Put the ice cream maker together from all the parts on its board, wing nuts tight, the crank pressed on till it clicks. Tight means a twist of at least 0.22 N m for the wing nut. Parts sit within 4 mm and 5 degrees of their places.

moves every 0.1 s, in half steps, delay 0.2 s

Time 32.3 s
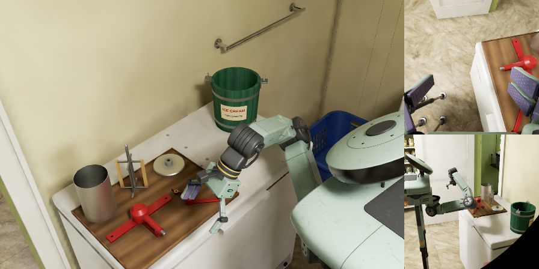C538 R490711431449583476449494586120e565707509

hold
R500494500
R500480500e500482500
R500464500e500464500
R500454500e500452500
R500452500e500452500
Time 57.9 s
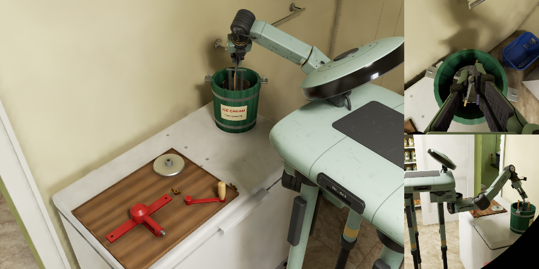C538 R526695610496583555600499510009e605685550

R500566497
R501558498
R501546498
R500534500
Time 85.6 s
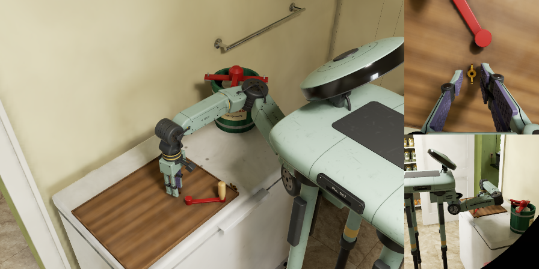C538 R467757501500600500450500413031e538700557

R500506500
R500504500500500500500
hold
hold
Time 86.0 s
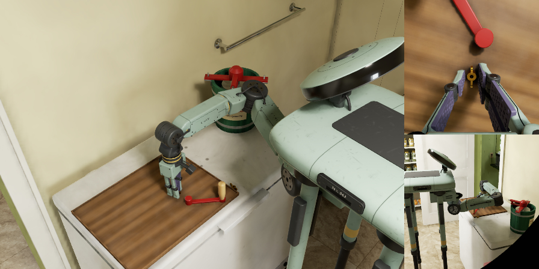C538 R467758501500600500450500413014e537701557

R501478506
R503454515
R510436543500504500500
R516430571500508500500
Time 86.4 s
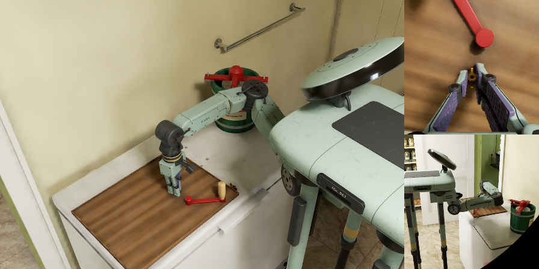C538 R467754502500600500450500413013e539699557

R521428591500518500500
R523426601502526501500
R525426602503534502500
R526424601505538504500
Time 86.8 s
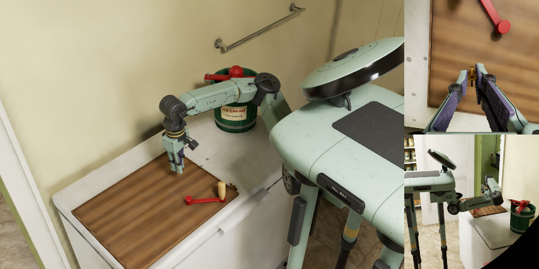C538 R472737522499600500438499422013e552694560

R527418599506542505500
R530416596507544508500
R530414596507546508500
R533418598505548506500
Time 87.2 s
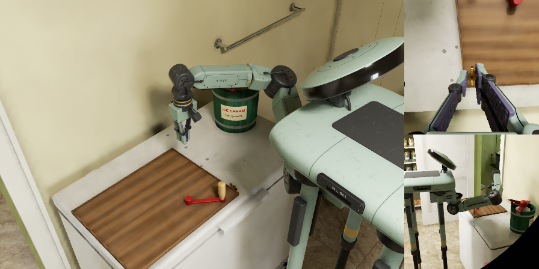C538 R477722540495600504419498441013e564687559

R535426602502550504500
R536440608496550502500
R534454614494548498500
R533464618495546496500
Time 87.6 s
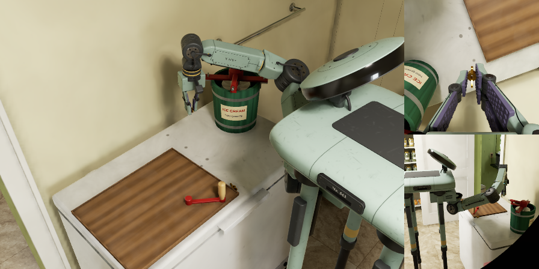C538 R484706562494600505404496473013e571680556

R535472622494544495500
R535478622494542495500
R532482626496540495500
R529488623498536496500
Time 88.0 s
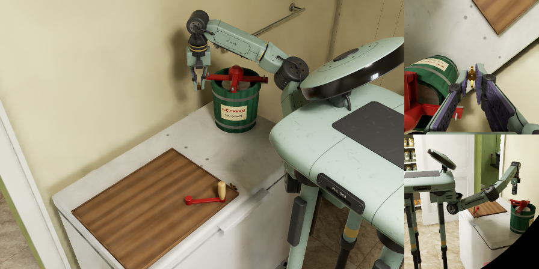C538 R492699588498600500400498506013e567678555

R525494615500528497500e428492485
R523502601502522497500e419494484
R515508569e437502487
R509514544
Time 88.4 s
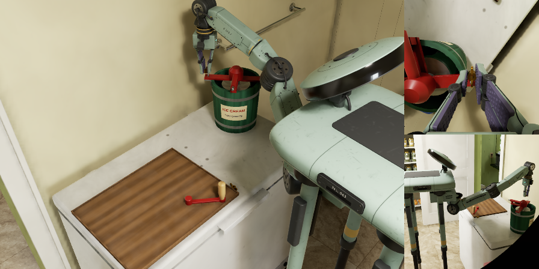C538 R498697611499600498404500527013e552677552

R503510522503500500500
R500504507
hold
hold
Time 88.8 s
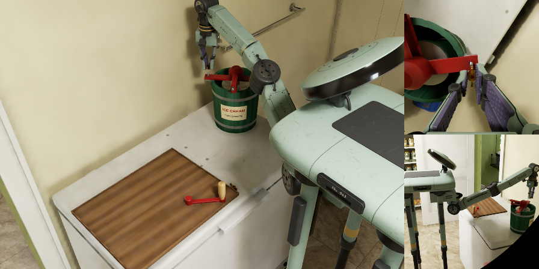C538 R499699617500600499404500529013e546678551

hold
hold
R500500497
R498500493
R499500489
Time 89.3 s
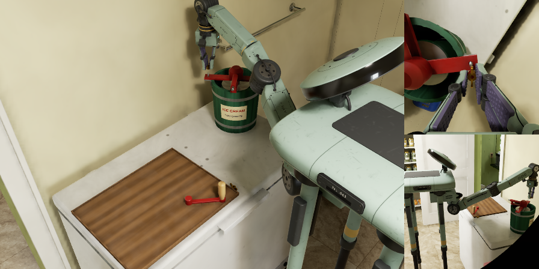C538 R499699617500600500404500529013e547678552

R500502487
R500504490
R499506492
R498510493
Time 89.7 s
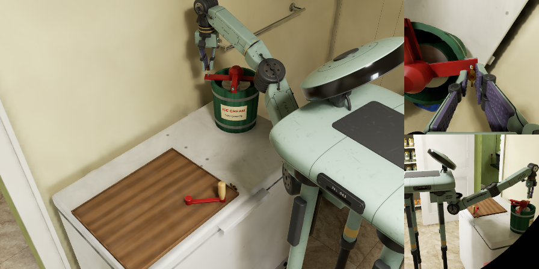C538 R499700615500600500404500529013e551678553

R500512497
R500512500
R500510500
R500510500
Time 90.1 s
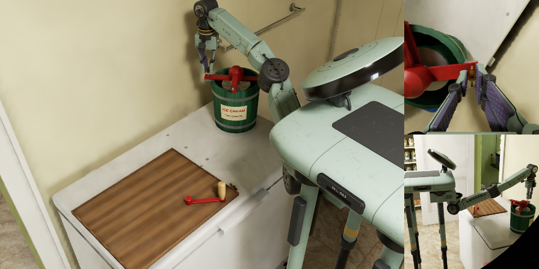C538 R498702614500600500404500529013e554678554

R501512498
R500512500
R500512500
R500510500
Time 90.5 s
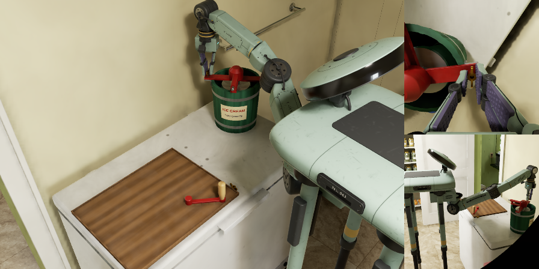C538 R498704614500600500404500529013e556679554

R500506500
hold
hold
R500506500500546500500
R500506500500592500500
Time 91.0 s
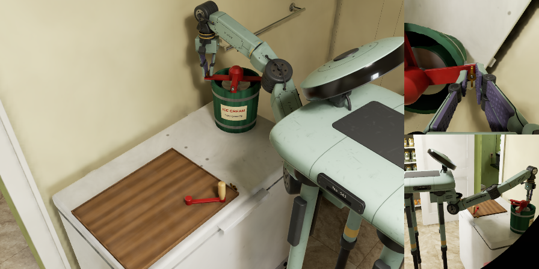C538 R498705614500600500404500529013e557680555

R500506500500612500500
R499506502500614500500
R499506502500616500500
R499506502500614500500
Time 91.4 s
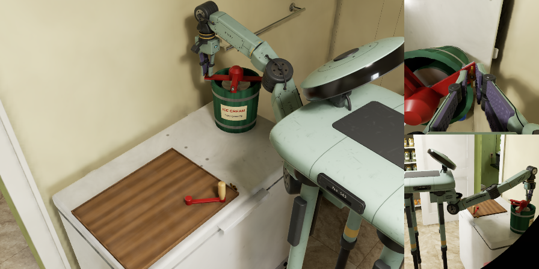C538 R498705614500600500439500579013e557679554

R500506503500616500500
R500506503500618500500
R502506501500616500500
R502506501500616500500
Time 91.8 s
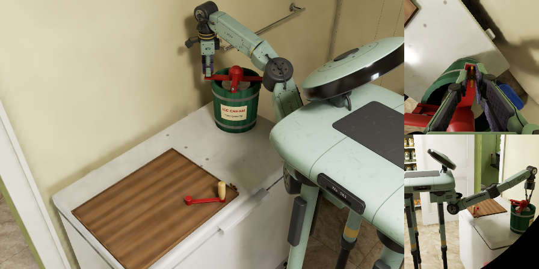C538 R498705614500600500526500596013e557677554

R502506501500616500500
R502506501498616499500
R502506501498616499500e496490492
R502506501500614500500
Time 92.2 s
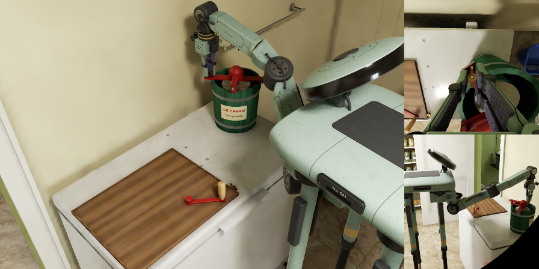C538 R498705614500600501589500545013e557676553

R502506501500614500500
R502504501498616499500
R503504500498614499500
R503504500500616500500
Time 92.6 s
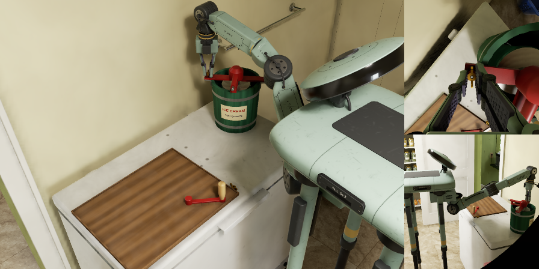C538 R498705614500600501597500475013e557674551

R503506500500616500500
R503504500498602499536
R501504498498518499500
R501502498498434499500
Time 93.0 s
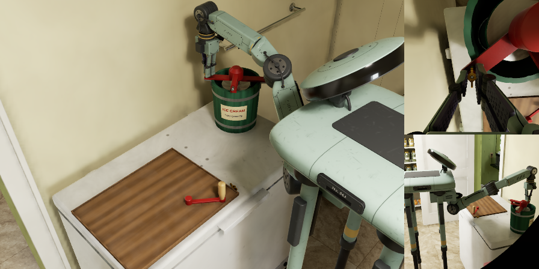C538 R498705614500600501542501409014e556672550

R500498500500386500500
R500498500500378500500
R500500500500378500500
R500498500500376500500
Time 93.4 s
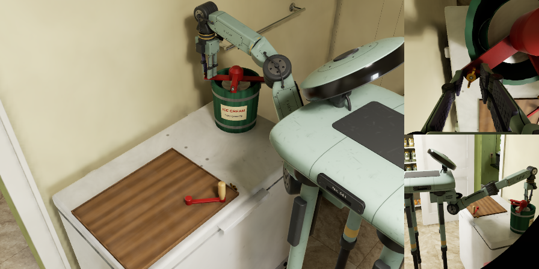C538 R498705614500600500582500443038e557674551

R500498500500376500500
R500498500500376500500
R500500500500378500500
R500500500500378500460
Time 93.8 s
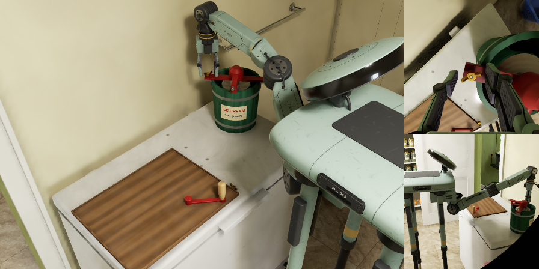C538 R498705614500600500592500539049e557676553

R500500500500376500460
R500498500500382500460
R500500500500426500460
R500502500500478500462
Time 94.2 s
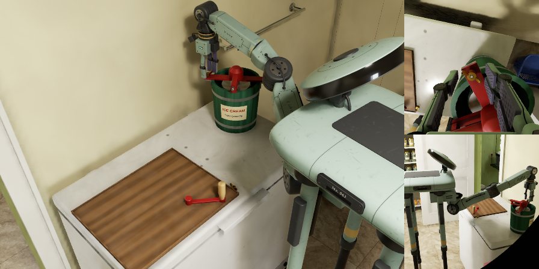C538 R498705614500600500530500596038e557677554

R500502500500546500500
R498500499500596500500
R498500499500618500500
R500500500500626500500
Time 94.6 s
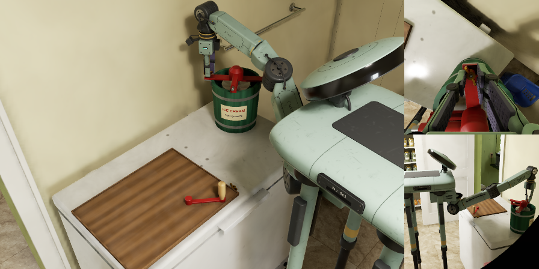C538 R498705614500600500548500588014e557677553

R500500500500626500500
R500500500500626500500
R502500501500624500500
R502500501500624500500
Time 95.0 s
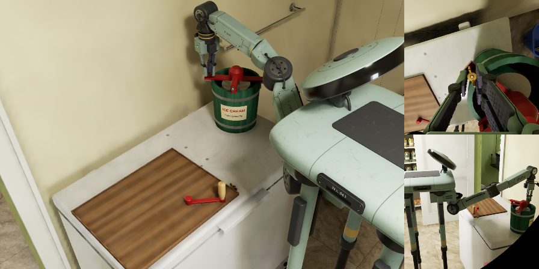C538 R498705614500600500596500527014e557676553

R502498501500626500500
R502498501500626500500
R502498501500624500500e494486491
R502498501500606500536
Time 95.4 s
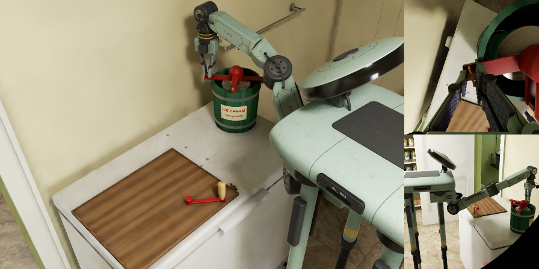C538 R498705614500600500581500441014e557674552

R502498501500524500500
R500498500500434500500
R498500499500386500500
R498502499500376500500
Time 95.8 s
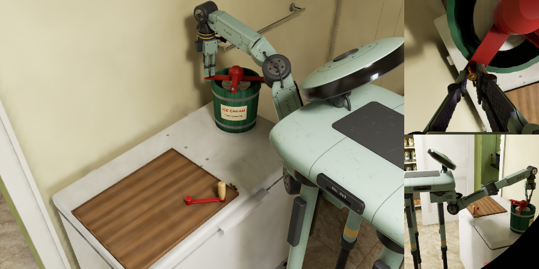C538 R498705614500600500558500419024e556673551

R500502500500374500500
R500500500501376498500
R501500498501378498500
R500500497500378500500
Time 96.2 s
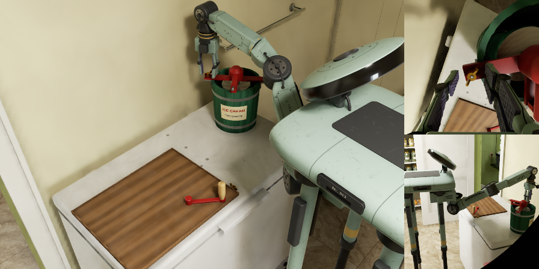C538 R498705614500600500599500485050e557675552

R500500500500374500500
R500500500500376500460
R500500500500378500460
R502500501500386500460
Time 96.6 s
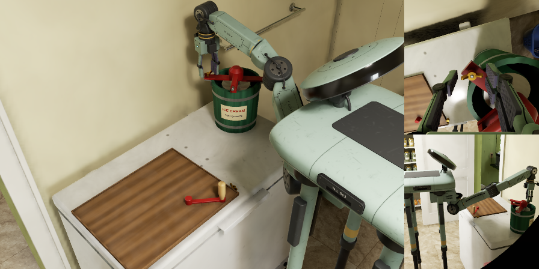C538 R498705614500600500574500567050e557677553

R500500500500428500460
R500502500500478500464
R497500498500544500500
R495500496500594500500
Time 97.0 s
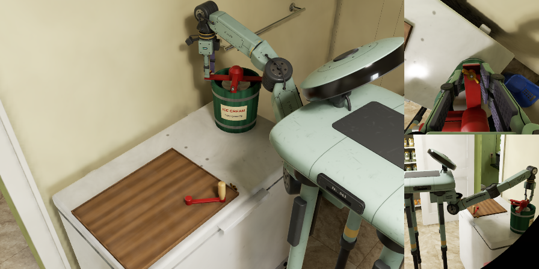C538 R499705614500600500518500598025e557678554

R497500500500618500500
R500500500500626500500
R500500500500626500500
R500500500500624500500
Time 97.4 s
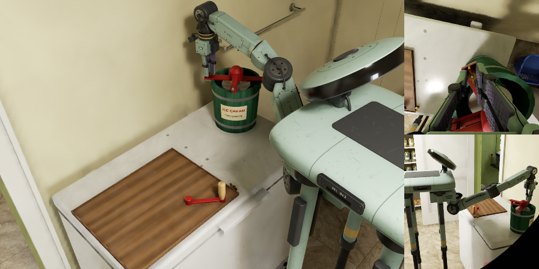C538 R498705614500600500575500567014e557677553

R500500503500626500500e496486492
R502500501500624500500
R502500501500622500500
R502500501500626500500
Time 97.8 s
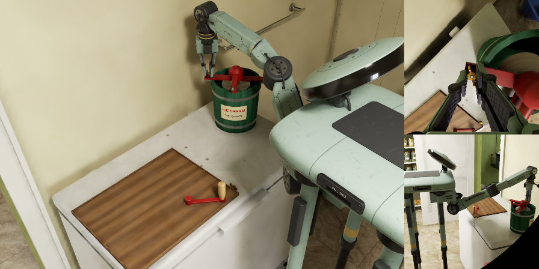C538 R498705614500600500596500473014e557674552

R502500501500624500500
R502500501500616500500
R502498501498572499500
hold
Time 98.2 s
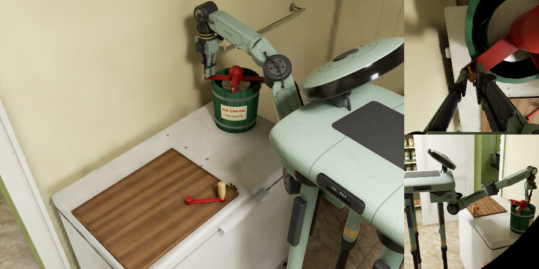C538 R498705614500600500540500408014e557673551

R502498501500506500500
hold
hold
R503498500500450500536
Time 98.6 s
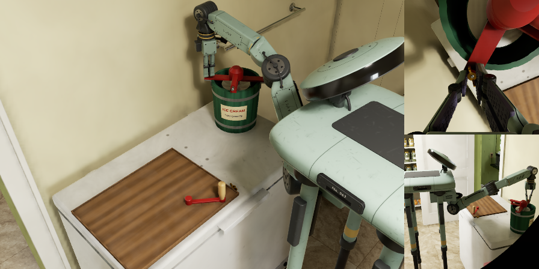C538 R498705614500600500527500404014e556673551

R501498498500400500500
R500500500500374500500
R497502500500374500500
R498502499500376500500
